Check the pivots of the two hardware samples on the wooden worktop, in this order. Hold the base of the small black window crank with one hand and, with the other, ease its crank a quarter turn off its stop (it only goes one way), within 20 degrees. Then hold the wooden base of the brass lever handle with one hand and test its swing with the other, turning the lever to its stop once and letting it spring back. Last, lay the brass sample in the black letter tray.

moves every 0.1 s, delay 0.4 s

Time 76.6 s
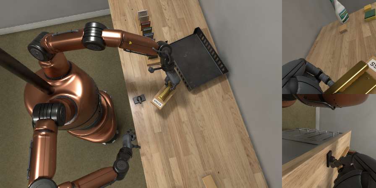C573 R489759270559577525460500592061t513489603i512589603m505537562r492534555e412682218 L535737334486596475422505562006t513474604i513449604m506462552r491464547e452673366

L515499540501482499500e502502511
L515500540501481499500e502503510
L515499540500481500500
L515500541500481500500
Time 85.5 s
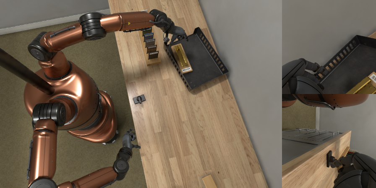C573 R489759270559577525460500592061t513489603i512589603m505537562r492534555e412682218 L550731393513596475405505470060t513510603i513411604m506463562r492466555e450669375

done
